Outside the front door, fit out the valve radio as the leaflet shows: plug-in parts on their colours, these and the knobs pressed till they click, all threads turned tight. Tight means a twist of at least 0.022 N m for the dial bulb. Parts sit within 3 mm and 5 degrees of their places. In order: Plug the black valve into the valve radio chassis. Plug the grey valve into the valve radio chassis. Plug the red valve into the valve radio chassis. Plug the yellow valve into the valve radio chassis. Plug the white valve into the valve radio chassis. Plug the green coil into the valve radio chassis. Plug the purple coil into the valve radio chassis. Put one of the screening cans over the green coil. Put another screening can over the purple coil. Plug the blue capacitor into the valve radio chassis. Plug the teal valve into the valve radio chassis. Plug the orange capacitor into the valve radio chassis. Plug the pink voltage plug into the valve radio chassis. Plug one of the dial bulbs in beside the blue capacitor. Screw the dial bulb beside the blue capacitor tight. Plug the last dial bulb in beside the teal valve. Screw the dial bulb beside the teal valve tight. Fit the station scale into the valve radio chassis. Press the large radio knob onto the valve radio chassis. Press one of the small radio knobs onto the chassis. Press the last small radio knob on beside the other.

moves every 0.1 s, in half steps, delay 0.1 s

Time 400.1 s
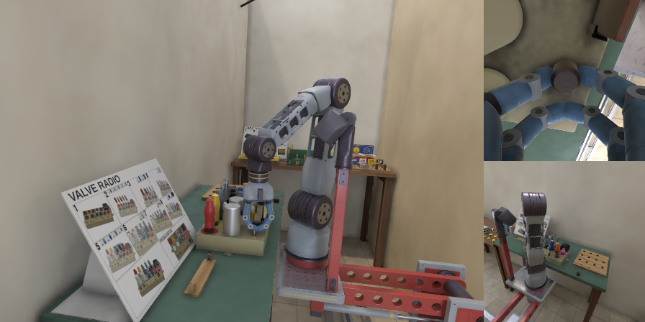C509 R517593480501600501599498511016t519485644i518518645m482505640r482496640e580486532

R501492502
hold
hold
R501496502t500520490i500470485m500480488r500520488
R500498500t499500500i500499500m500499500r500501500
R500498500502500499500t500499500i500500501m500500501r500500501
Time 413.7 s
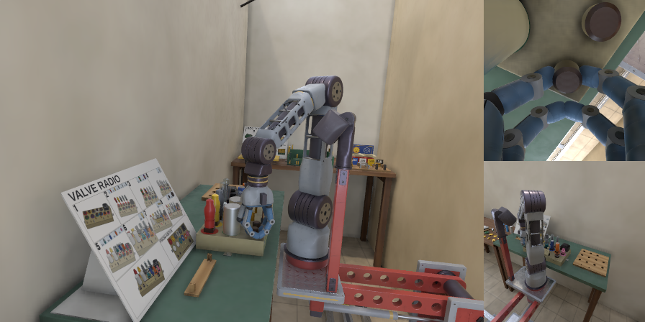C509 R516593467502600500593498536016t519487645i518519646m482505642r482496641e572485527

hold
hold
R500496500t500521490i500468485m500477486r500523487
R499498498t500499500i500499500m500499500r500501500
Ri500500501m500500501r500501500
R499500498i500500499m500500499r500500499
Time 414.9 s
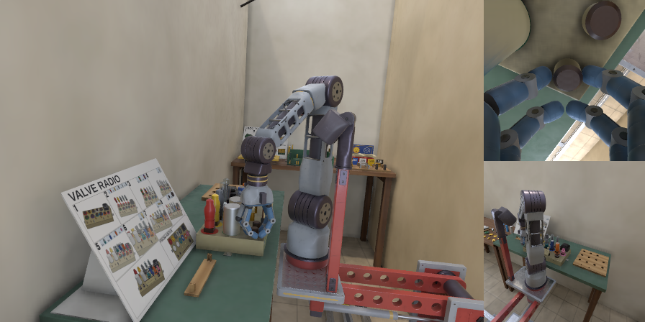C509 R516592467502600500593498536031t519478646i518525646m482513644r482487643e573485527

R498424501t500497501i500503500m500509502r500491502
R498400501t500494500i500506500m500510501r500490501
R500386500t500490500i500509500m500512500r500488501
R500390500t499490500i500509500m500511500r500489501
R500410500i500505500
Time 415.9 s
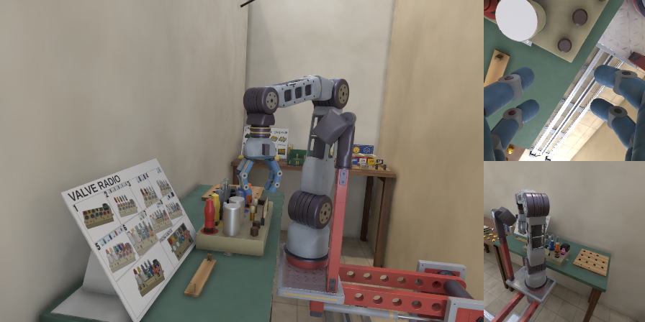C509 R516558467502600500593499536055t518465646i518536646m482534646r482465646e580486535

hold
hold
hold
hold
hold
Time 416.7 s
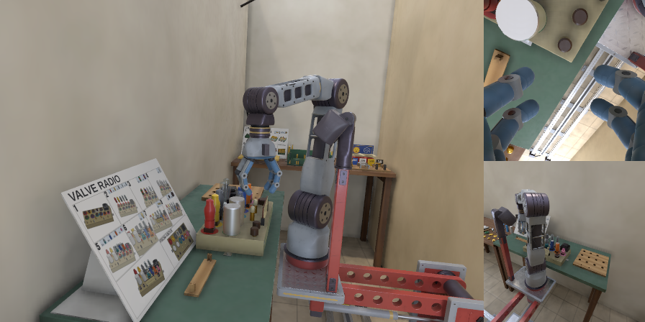C509 R516558467502600500593498536055t518465646i518536646m482534646r482465646e580486535

done
